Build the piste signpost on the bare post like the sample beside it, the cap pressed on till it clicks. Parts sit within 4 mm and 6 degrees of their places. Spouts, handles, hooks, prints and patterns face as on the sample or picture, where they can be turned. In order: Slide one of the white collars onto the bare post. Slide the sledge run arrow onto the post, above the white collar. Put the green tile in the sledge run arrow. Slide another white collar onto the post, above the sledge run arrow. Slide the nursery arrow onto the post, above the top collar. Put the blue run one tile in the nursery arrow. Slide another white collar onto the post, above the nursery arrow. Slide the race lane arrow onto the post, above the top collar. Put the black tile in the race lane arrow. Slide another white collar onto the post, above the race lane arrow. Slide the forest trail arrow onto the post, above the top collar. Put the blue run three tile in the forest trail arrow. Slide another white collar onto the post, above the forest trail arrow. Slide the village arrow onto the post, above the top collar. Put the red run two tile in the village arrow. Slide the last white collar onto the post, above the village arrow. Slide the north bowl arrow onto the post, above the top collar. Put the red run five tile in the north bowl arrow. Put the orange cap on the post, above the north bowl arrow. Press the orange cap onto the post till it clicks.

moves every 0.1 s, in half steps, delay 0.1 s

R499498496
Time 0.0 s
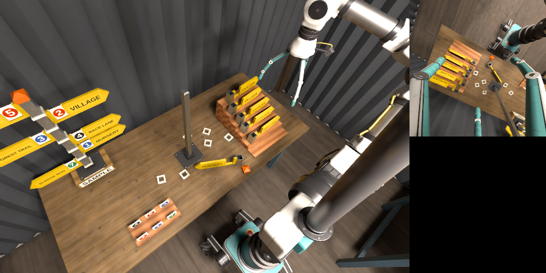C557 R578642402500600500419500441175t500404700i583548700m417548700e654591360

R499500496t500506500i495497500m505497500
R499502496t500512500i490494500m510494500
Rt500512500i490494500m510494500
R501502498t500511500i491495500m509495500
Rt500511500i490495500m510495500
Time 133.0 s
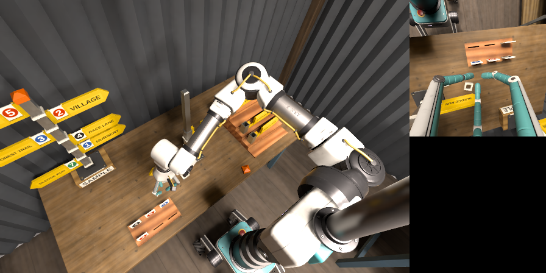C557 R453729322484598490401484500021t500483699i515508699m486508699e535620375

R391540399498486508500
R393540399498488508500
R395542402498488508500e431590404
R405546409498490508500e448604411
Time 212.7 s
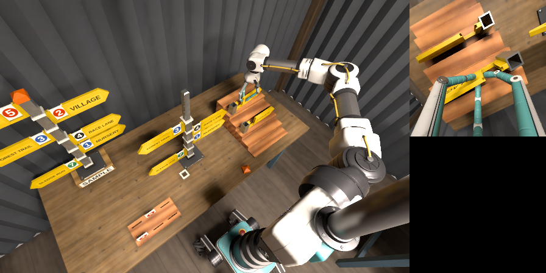C557 R563729463494600496406496535018t500488700i519511700m490507700e628632400

Rt500521491i475485490m524485488
R499496496i477487490m523485488
Rt500516494i481489493m520487490
Rt500512496i485491495m516488492
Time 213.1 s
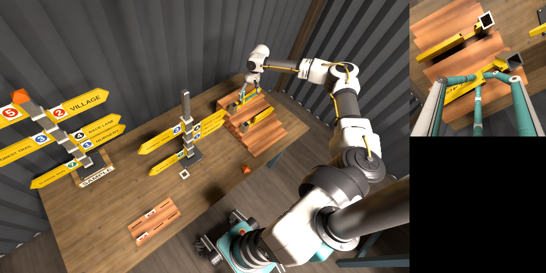C557 R563729463494600496406496535014t500490699i516510699m491507699e628632400

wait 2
Ri485492494
hold
R501494498
Rm515487492
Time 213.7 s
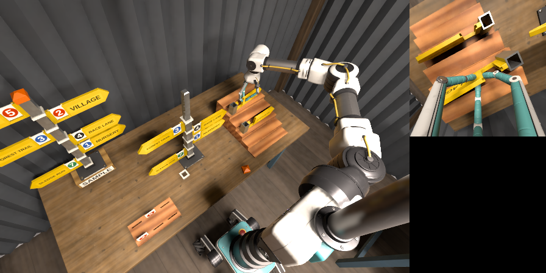C557 R563729463494600496406496535015t500490699i516510699m490506699e628632400

hold
hold
R499480496
R499464496
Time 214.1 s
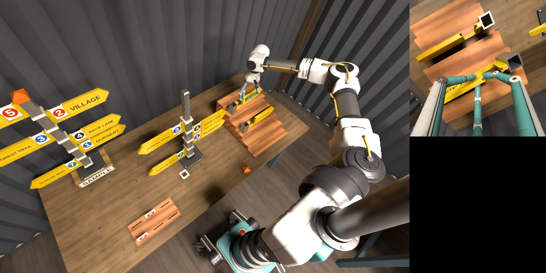C557 R563729463494600496406496535015t500490699i516510699m490506699e628632400

R497440495
R493424494e502472499
R478406483t500514495i485490495m517486492e501462498
R459392470t500516494i482489493m519485490
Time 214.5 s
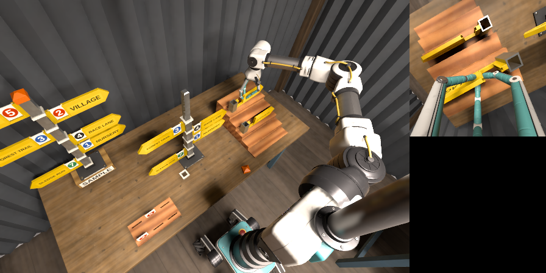C557 R562721463494600496406496535015t500490699i516510699m490506699e629628399

R444384457t500518493i480488492m522484489
R434380446500502500500i479487491m523483488
R431380441
R432380439e479454500
